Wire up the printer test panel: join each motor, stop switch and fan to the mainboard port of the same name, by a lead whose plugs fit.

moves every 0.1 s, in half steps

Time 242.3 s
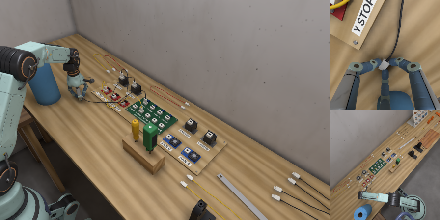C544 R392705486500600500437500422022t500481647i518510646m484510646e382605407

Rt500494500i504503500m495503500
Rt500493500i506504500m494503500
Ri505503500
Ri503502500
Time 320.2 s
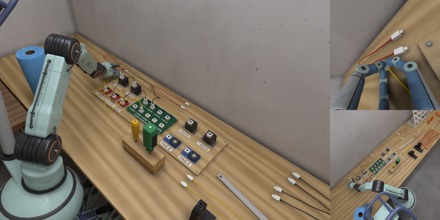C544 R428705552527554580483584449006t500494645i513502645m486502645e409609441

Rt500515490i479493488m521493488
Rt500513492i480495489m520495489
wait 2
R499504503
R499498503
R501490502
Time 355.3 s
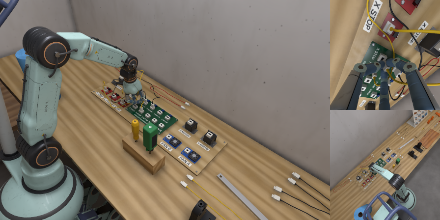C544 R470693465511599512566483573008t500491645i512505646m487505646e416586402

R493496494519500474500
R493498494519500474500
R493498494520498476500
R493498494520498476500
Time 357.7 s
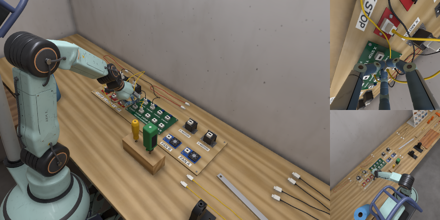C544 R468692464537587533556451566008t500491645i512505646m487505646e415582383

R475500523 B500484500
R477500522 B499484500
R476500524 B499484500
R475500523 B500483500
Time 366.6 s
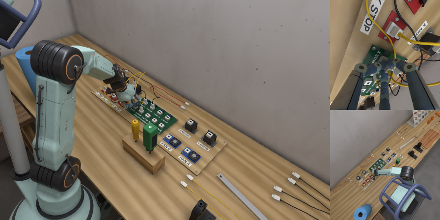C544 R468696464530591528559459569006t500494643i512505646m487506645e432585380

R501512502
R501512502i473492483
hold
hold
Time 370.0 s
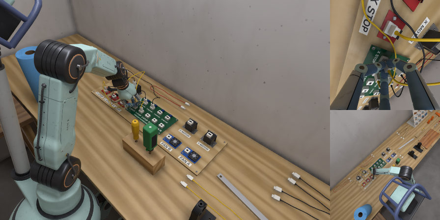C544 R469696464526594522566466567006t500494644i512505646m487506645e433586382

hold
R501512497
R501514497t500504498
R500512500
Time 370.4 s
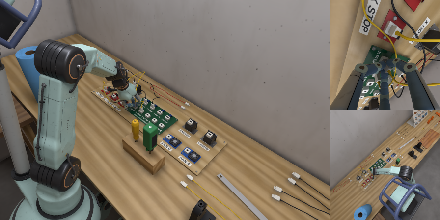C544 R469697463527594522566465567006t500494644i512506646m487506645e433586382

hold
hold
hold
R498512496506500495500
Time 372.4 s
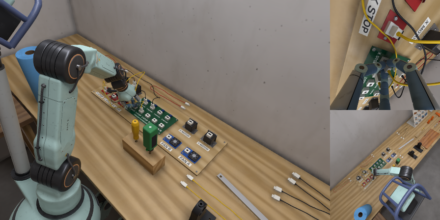C544 R469697463528593524565463566006t500494644i512505646m487506645e433586382

R503506501496500502500
R503508503493500508500
R503510503491500509500
R501510497503500497500t500503499
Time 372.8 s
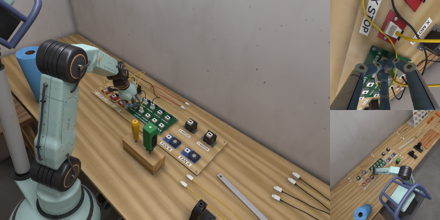C544 R469698464525595521566468567006t500493644i512505646m487506645e433586384

R498512496512500488500
R500510500500500500500
R503508503488500512500t500502499i471494482
R503510501498500501500
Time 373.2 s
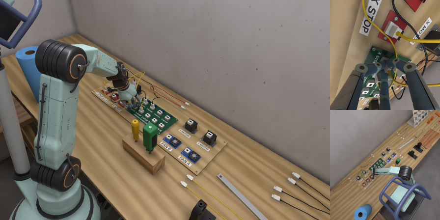C544 R469698463525594521566467567006t500493644i512505646m487506645e433586383

R498512496512500488500
R499510498506500493500t500511493i477489486m522489487
R503508501495500504500
R503508501494500505500
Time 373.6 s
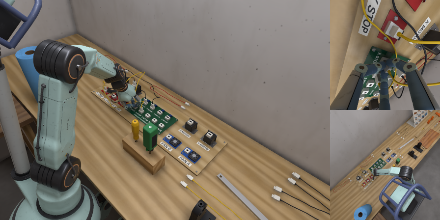C544 R469698463528593524565463566005t500495643i512505646m487505645e433586382

hold
R500508500498500501500
hold
Rt500509495i476490485m523490486
R502508499498500501500
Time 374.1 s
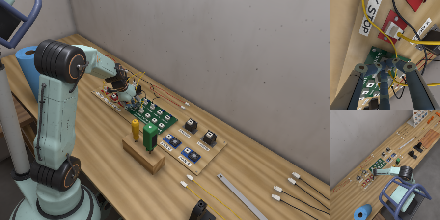C544 R469698463528593523565464567005t500495643i512505646m487505645e433586382

R503508501494500505500
R503510503493500508500
R503510501498500501500
R500510500505500496500
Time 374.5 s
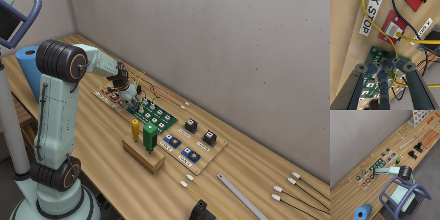C544 R469698463526594521566467567005t500495643i512504646m487505645e433586383

R499506498
R500500500
R502498499t500508495m524491486
R502496499
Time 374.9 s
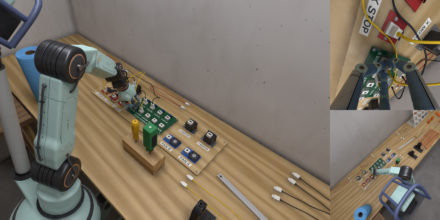C544 R469698463527594523565465567005t500494643i512504646m487504645e433586382

R500496500
R500496500
hold
Ri475492485m524493486
R500500500
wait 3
Rt500507496i480492489m519493489
R500498500t500503498i492497496m508498496
Rt500499500i501500500m499500500
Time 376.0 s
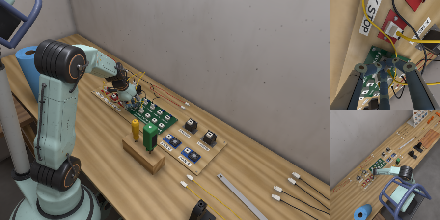C544 R469697463527594523566465567007t500493644i513504646m487504646e433586382

R500498500t500497500i502502500m498502500
Rt500495500i504503500m496503500
Rt500489501i505505500m495505500
Rt500490502i504506500m495506500
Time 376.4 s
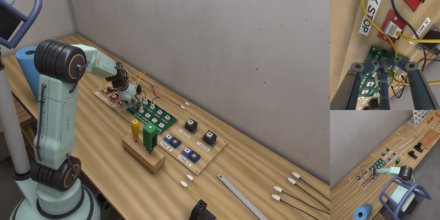C544 R469697463527594523566465567019t500485644i518507646m483508646e433586382

Rt500492502i502504500m498503500
Ri500502500
Rt500498501
Rm501500501
hold
R499498498
R491484491
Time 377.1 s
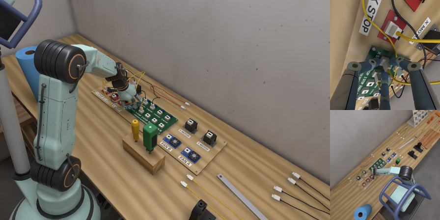C544 R469697463527594523566465567026t500479646i518510646m482510647e433586382

R482462484
R485434487
R497416497
R510428508
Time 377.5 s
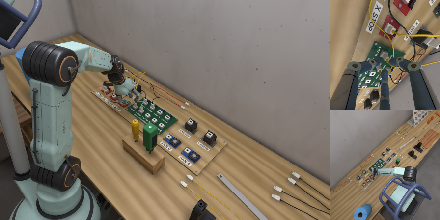C544 R466684461527593523565465567025t500479646i518510646m482510647e430583373

R518450516
R514476511
R504492505
hold
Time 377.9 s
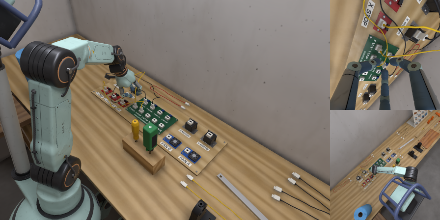C544 R469677463527594523566465567025t500479646i518510646m482510647e430583373

hold
hold
B500503500
B500509500
B500517499
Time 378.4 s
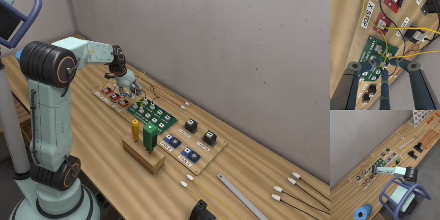C544 R468677464527594523566465567025t500479646i518510646m482510647e429583374

B499523499
B499528499
R500500500 B499532499
B499533499
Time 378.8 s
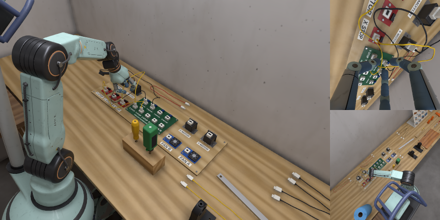C544 R459677472527594523566465567025t500479646i518510646m482510647e420583381

B499533499
B499533499
B499529499
B500525500
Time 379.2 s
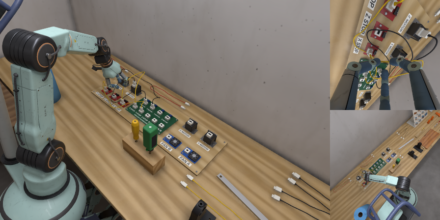C544 R449678481527594523566465566025t500479646i518510646m482510647e410583391

B500519500
B500513500
B500506499
hold
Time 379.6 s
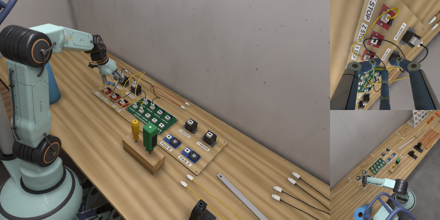C544 R445678486527594523566465566025t500479646i518510646m482510647e405583395

hold
hold
hold
R518502501497496497500t500503500i497499500m504498499
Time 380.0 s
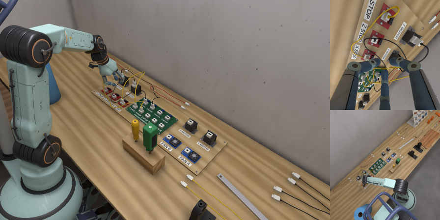C544 R445677485527594523566465566025t500479646i518510646m482510647e405583395

R539506499493492494500t500504500i496498500m505497499
R548508500487484491500t500505500i496498500
R548508500483476486500t500504500i496498500m504498500
R549508501480474485500t500504499i495497498m505497498
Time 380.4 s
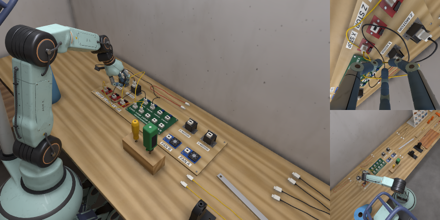C544 R454679485531593518555467577016t500484646i514508647m487507646e408584399

R551508501478474486500t500514493i482489489m518490489
R551508501478474486500t500505498i494496497m506497497
R550506499478474486500t500510494i487492492m513493492
R550506499476472487500t500496502i503503503m497503503
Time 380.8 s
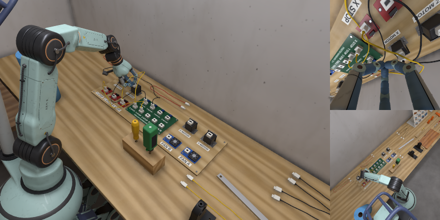C544 R466680485538592509536476590000t500491644i507503643m494503643e411587406

R548508500475474489500t500495503i505504504m494504504
R549508501475474489500
R551508501475474489500
R551508501476474491500
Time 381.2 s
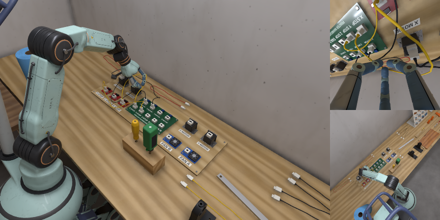C544 R477682485543590501515492599010t500486646i511507646m489506646e415591412

R551508501474474492500
R551508501473476490500
R550508499473476490500
R551508501474474492500
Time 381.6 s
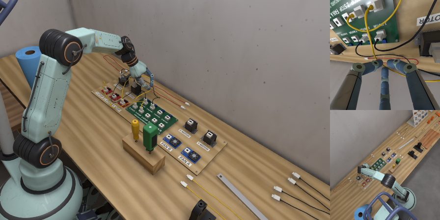C544 R488684485549587492496512599011t500486647i512507647m488507646e419595419

R551508501473476495500
R553508500472476493500
R553510500471476494500
R551508501471478496500
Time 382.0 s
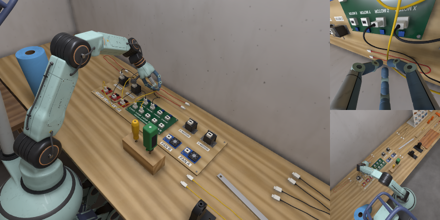C544 R499685484555582484479532592012t500486647i513507647m488507646e424601425

R553508500471478496500
R555508501471478496500
R555510501470478496500i496501499
R553510500470478496500i499500499
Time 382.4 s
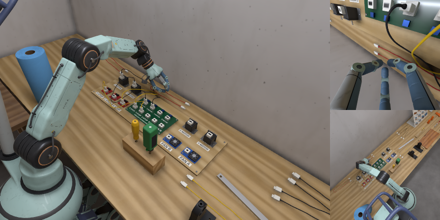C544 R511687484560576476466552578012t500486647i512507647m488507646e430609431

R553510500470478496500
R553510500468480497500
R553514500468482497500
R552518498469482499500
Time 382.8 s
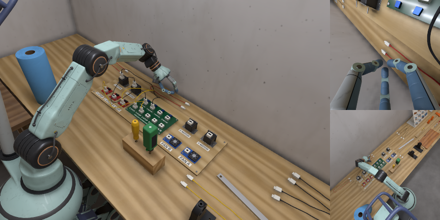C544 R523689484565569468456569558011t500486647i512507646m488507646e435618436

R547524498470482501500
R540532497468482502500
R532538498468484502500
R522540496478490501500
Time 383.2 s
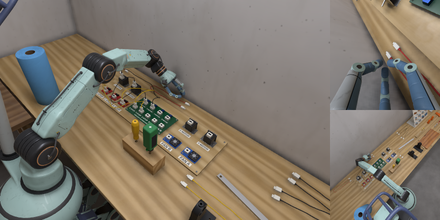C544 R532696483569561461449579534011t500486647i512507646m488507646e440629441

R515540493
R506526495
R502512499500500500500
hold
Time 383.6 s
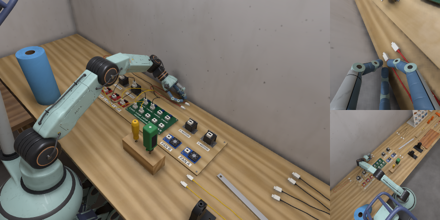C544 R534701482569560460448580530011t500486647i512507646m488507646e442633442

hold
hold
R500502500
R501506497
R503510497500498500500
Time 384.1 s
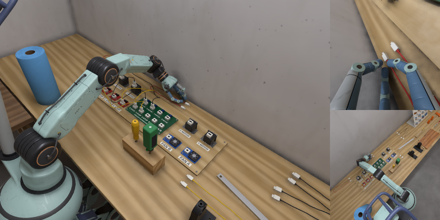C544 R534702482569560460448580530011t500486647i512507646m488507646e442633442

R503510497
R503510497500498500500
R502510499
R502508499
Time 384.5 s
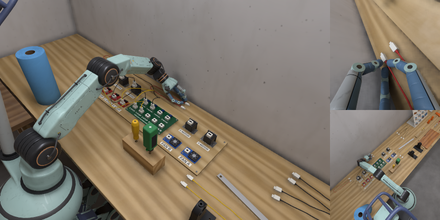C544 R535704482570560461448580530011t500486647i512506646m488506646e443633442

R500500500
Ri500501501
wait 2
Ri501501501
hold
Rt500498500i503502501m498502500
R502500499t500494500i507505500m494503500
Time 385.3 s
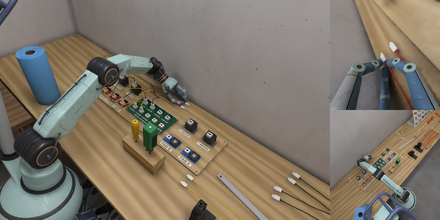C544 R535704482570560461448580530011t500486647i512506647m488507646e443633442

R504498498500498500500i508506500m495503500
Ri508506501m495503501
R502498499i506505501
R505498496i505504501m499501500
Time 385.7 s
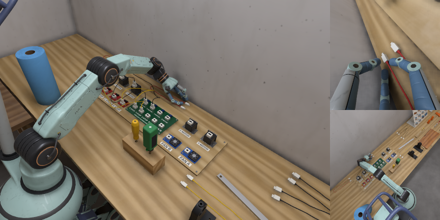C544 R535704482570560461447580529024t500480647i518510646m483510647e443633441

R507500492
R511500490i503503501
R515502489i502502501
R514502487i501502502
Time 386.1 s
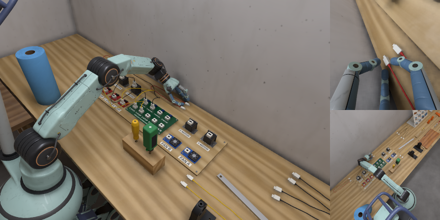C544 R537703480570560461447580529026t500480647i520511646m483510646e444633440

R514502487i500502502
R511500490i499502502
hold
Ri499502501
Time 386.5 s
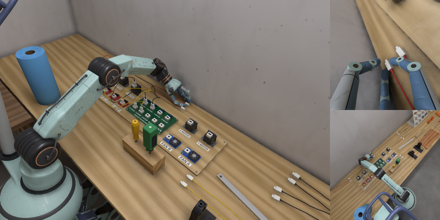C544 R539703478570560461447580529025t500480647i519511647m483510646e444632439

R500502500i499501500
hold
R501504502
R501506502i499502500
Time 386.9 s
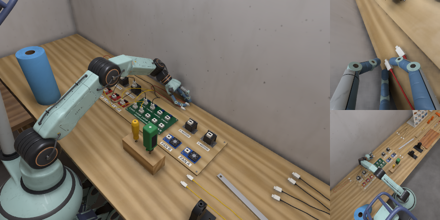C544 R539704478570560461447580529024t500480647i518509647m483510646e445632440

R500508500
R500500500i498503500
hold
hold
Ri499503500
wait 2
R500502500t500505500i495499500m503498500
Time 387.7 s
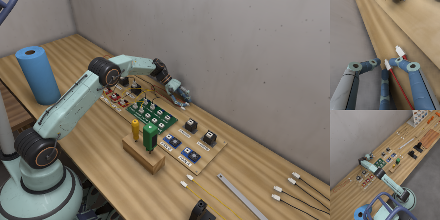C544 R539703478570560461447580529023t500480647i517510647m483510646e444632440

R502504499i496498500
R503506501t500505500i496498500m504498500
R501506502t500505500i496497500m504498500
R500506500t500505500i496498500
